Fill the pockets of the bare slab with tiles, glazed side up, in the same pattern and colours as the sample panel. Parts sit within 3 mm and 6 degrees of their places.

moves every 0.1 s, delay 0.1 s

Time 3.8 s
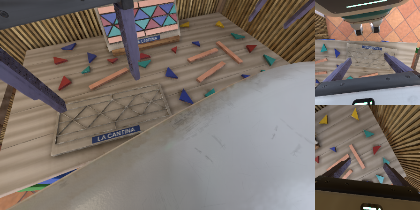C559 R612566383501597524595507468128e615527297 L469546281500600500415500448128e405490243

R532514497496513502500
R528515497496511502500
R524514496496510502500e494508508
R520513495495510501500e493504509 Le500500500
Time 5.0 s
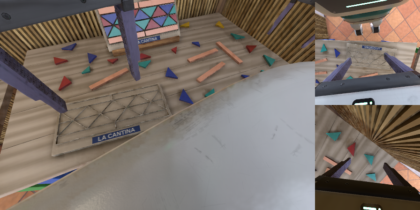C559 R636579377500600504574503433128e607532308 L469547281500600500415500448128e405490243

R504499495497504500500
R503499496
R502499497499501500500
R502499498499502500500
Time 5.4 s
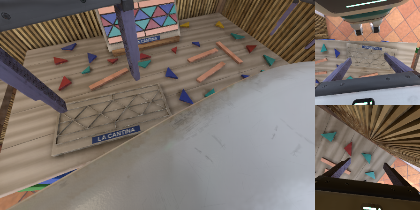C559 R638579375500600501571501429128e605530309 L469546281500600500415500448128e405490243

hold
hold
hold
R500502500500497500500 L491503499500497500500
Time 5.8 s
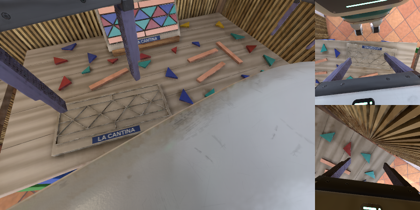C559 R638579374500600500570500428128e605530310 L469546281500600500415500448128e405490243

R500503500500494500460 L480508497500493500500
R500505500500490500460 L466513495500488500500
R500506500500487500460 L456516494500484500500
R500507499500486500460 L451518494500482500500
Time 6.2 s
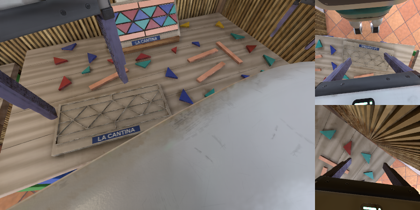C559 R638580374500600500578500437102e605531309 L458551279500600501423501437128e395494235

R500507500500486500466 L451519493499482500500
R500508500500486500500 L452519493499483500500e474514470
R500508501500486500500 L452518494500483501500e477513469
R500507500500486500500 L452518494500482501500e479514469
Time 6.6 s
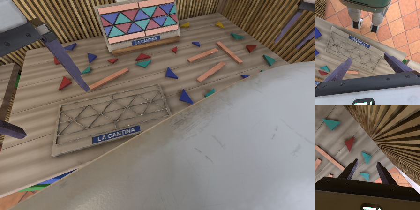C559 R638583374500600500588500453062e606532309 L439558277501600500440501420128e385499225

R500507500500486500500 L451519493500482501500
R500507500501486500500 L451518493500483501500
R500508500501486500500 L452518493499483501500
R501509499500486500500 L452519494499482500500
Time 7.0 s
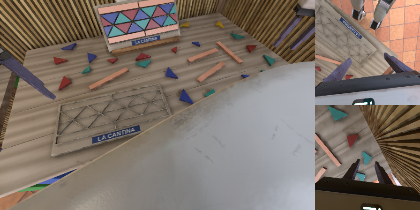C559 R638587374500600500597500476058e608533307 L415567273500600500466500406128e375508209

R500512500500486500500 L451518494500482500500
R500517500500488500500 L451518493500483501500e494510476
R500522500500490500500 L454518493500483501500
R500524500500493500500 L465513496500487501500
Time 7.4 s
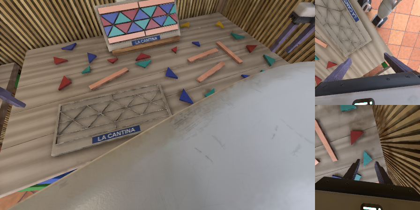C559 R638592374500600500600500493058e608534306 L396574271501600500490500401128e372513200

R500522500 L477509497500492501500
R501514500500499500500 L489504499
L497501500500499501500
hold
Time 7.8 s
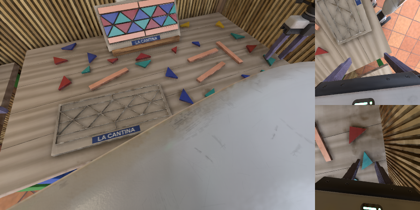C559 R638601374500600500600500500058e609535305 L385579269500600500504500400128e371516196

hold
R500503501
R500507501
R500507501
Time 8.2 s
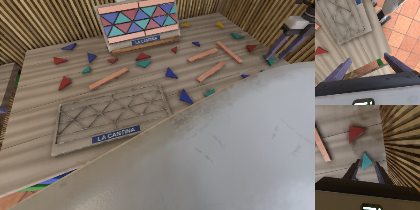C559 R638601374500600500600500500058e609536305 L385579269500600500504500400128e371516196

R500503500500501500460
R500501500500501500460
R501500500500500500460
R500500500
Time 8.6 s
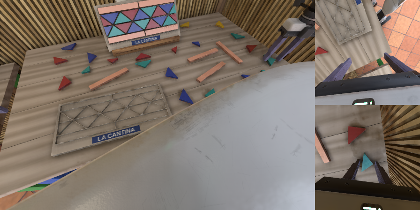C559 R638603375500600500600500500056e608536306 L385578269500600500504500400128e371516196

R500500500500500500460
R500500499500500500490
R500498500500500500490
R497486499500499500490
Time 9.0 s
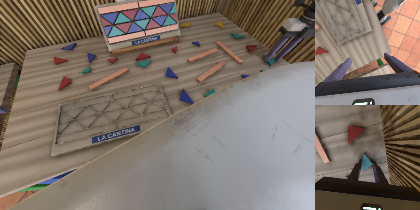C559 R638603374500600500600500500040e609536306 L385578269500600500504500400128e371516196

R491474497500498500500
R478472492500494500500
R464478487500491500500
R452486482500488501500
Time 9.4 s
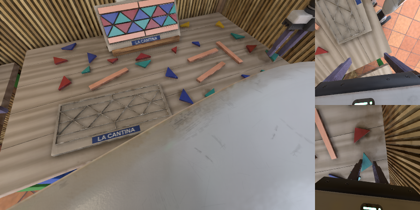C559 R633594373501600500600499504040e612533301 L385578269500600500504500400128e371516196

R441492478499485502500
R435497476499484502500
R434500476499484501500
R435501476499483501500
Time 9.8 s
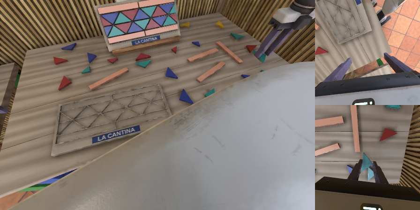C559 R606590363501600501596499528040e619525288 L385579269500600500504500400128e371516196

R435501477499483501500
R434500477499484502500
R434500477499484502500
R435500477499483501500
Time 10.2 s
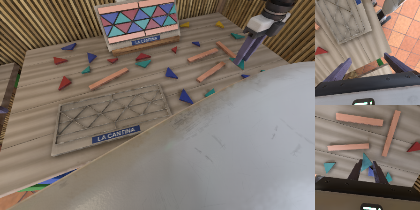C559 R578590353501600501586499551040e618526291 L385578269500600500504500400128e371516196

R435501477499483501500
R434501478499483501500
R434500478499484501500
R435500477500484501500e467522539
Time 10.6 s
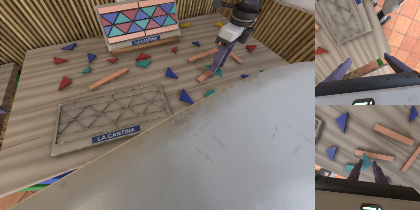C559 R549590342501600500570500571040e610535304 L385578269500600500504500400128e371516196

R436500477500483501500e460518539
R436499477500483500500
R435500477499484500500
R435500477499484501500e442502533 L500500500
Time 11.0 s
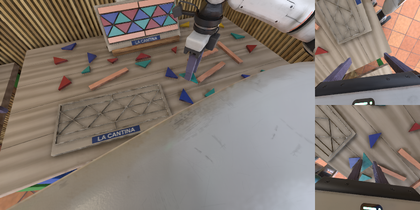C559 R524590333501600500553499585040e595541318 L385578269500600500504500400128e371516196

R436500477500484501500e445490527
R436500477500484501500e441485522
R436500477500484501500e437491516
R436500478500484501500e436489510
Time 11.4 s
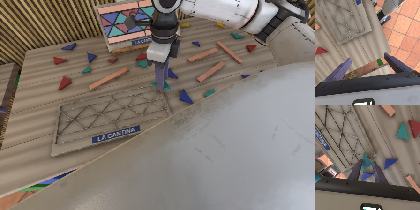C559 R492590322501600500528499596040e560539332 L385578269500600500504500400128e371516196

R435500478500483502500e435487503
R435500477499483502500e436491497
R435500477499484501500
R436501478500484501500
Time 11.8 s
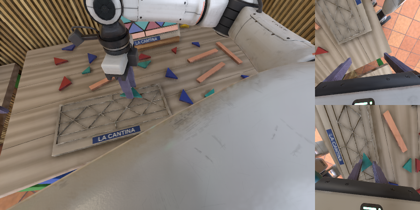C559 R464590312501600500502500600040e531535331 L385579269500600500504500400128e371516196

R435501478500484502500
R440505479500485502500
R447509482500487502500
R463511488500490502500
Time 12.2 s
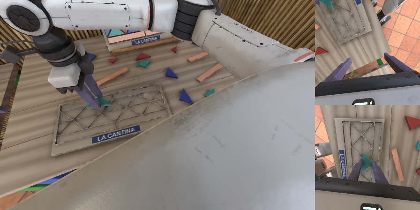C559 R438592302501600500479501598040e506535320 L385578269500600500504500400128e371516196

R480513494
R492509499500498501500
R498504501500499501500
R500501501
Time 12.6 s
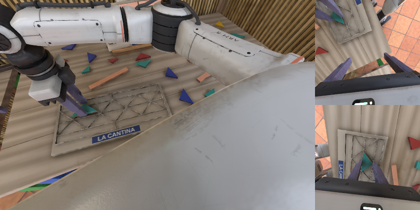C559 R429596299500600500472500596040e502536317 L385578269500600500504500400128e371516196

hold
hold
R500502500
R499506500500501500500
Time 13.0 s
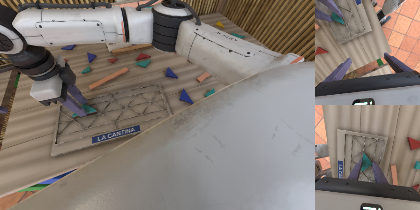C559 R430596299500600500472500596040e502537317 L385578269500600500504500400128e371516196

R499508500
R500508500
R500506500
R500503500500500500510
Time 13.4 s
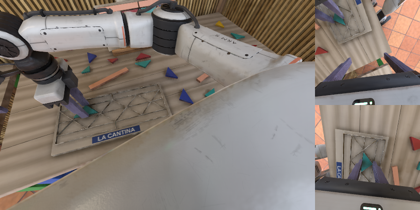C559 R429599299500600500473500596040e502538317 L385578269500600500504500400128e371516196

R500500500500500500508
R500500500
hold
hold
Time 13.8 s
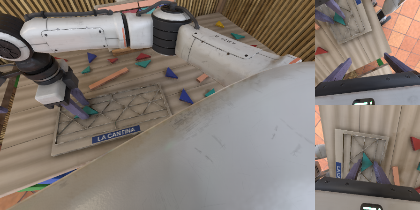C559 R429600299500600500473500596048e502538317 L385578269500600500504500400128e371516196

R500496500
R500490500500500500510e501491501
R500481500
R500472500
R500466500
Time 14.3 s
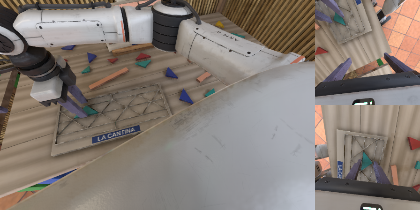C559 R429594299500600500473500596048e502533317 L385578269500600500504500400128e371516196

R500464500
R500471500
R500480500
R500490500
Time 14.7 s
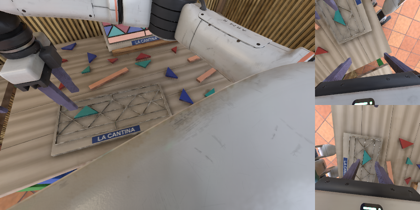C559 R429580299500600500473500596058e501527316 L385578269500600500504500400128e371516196

hold
hold
hold
B504500494
R500500500 B512500479
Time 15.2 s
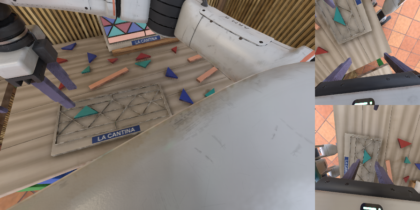C559 R429578299500600500473500596058e501527316 L385578269500600500504500400128e370516197

L500501502 B523499462
L500501503 B532498448
R501501502 B537498440
L501500501 B537498437
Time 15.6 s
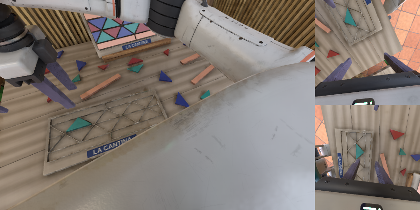C559 R429578300500600500473500596058e501527316 L385578270500600500504500400128e371516196

B535498441
B529499451
B520499465
B510500483
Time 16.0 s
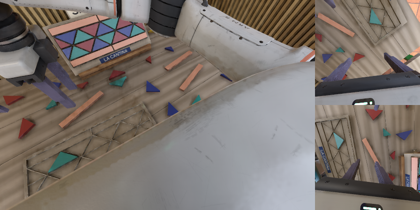C559 R430578299500600500473500596058e501527315 L386578270500600499504499400128e371516196

R500499498 L500499498
R499499498 L499499497
hold
hold
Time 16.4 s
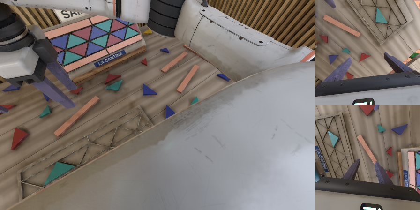C559 R429578299500600500473500596058e501527316 L385578269500600500504500400128e371516196

hold
hold
R503502509500498500500
R506505520500495500500
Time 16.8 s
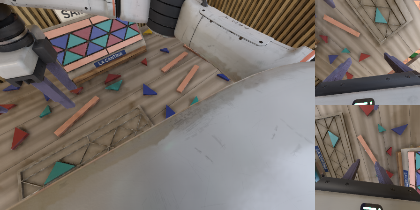C559 R429578299500600500473500596058e501527316 L385578269500600500504500400128e371516196

R509509533500492500500
R512512543500490500500
R514513547500489500500
R514513548500489500500
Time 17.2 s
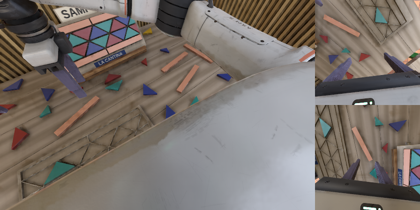C559 R434582315500600500460500592058e508530321 L385578269500600500504500400128e371516196

R513514548500489500500
R513517546501489500500
R512523542501490500500
R510527536501492500500
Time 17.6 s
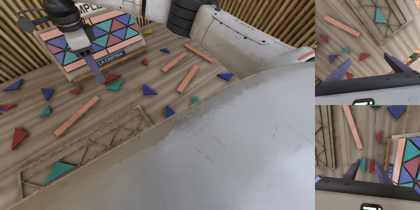C559 R440590336500600500445500584058e513534324 L385578269500600500504500400128e371516196

R506526523501495500500
R503522511501497501500e503508502
R501513504e501503502
R500505501500500500500
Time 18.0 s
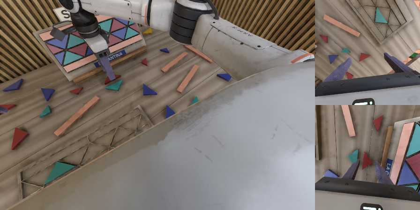C559 R442600344500600500440500580058e514537324 L385578269500600500504500400128e371516196

R499500500
hold
hold
hold
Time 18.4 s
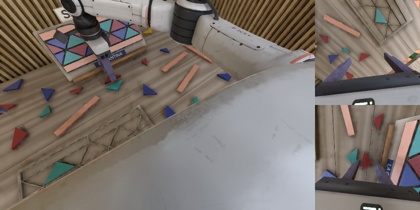C559 R442601345500600500440500580058e514537324 L385578269500600500504500400128e371516196

R500504500
R500507500
R500507500
R500504500500500500460
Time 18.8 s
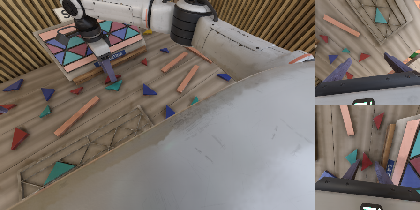C559 R442603345500600500440500580058e514538324 L385578269500600500504500400128e371516196

R500501500500500500460
R500500500500500500460
hold
R500500500500500500460
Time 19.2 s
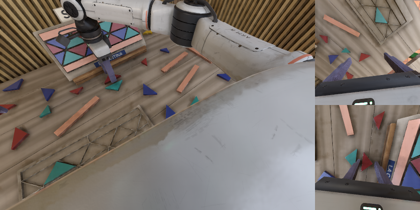C559 R442603345500600500440500580041e514538324 L385578269500600500504500400128e371516196

R500500500500500500490
R500498499500500500490 L499500501
R501486497500500500490 L495502504
R502474491 L489504509500500500460
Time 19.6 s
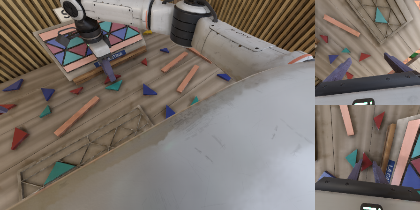C559 R442602344500600500440500580040e514538324 L385578270500600500504500400128e371516196

R506471474500501500500 L481506516500500500460
R510477457 L475508521500500500460
R512485446e513495506 L472509523500500500460
R513493438499501499500e511499504 L471508524501500501460
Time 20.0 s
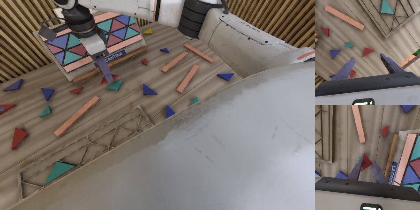C559 R446591328499600501440499580040e521534327 L374582278501600499504499400082e371517204

R515498434499502499500e506504502 L471508524501500501476
R515500434e498505499 L472509524
R514501434498501499500e493504497 L472509524
R514501433e486503494 L471510523
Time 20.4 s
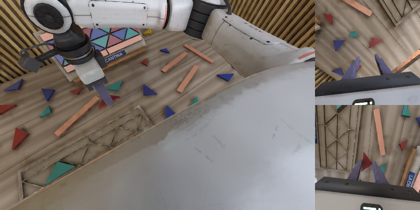C559 R452591299499600501442499582040e521536327 L362586289501600500504500400058e373519215

R515502433499502499500e483501493 L471511523
R514503434e478490491 L472513524
R513506441499501500500e477489489 L474518522
R511510450 L478523519
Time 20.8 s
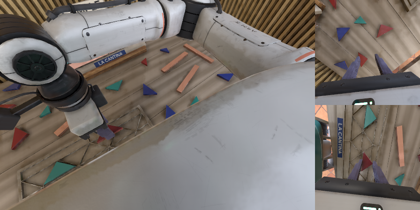C559 R458591272499600501444499583040e512532323 L350591299501600500504500400058e379523230

R507512466 L486525512
R503512483499501499500 L493523506
R501507494 L496513502
R500503498499500500500 L499504501
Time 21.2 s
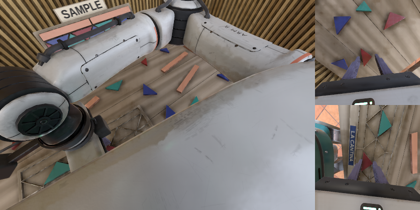C559 R460596262500600500445500584040e507535320 L346601302500600500504500400058e383529237

hold
hold
R501503501 L499504501
R502507501 L499507501
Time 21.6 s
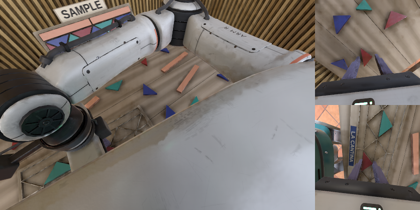C559 R461597262500600500445500583040e508535321 L346601302500600500504500400058e383530237

R501508500 L499507501
R500507500
R500505500 L500501500
R500502500500499500510 L501500500500500500460
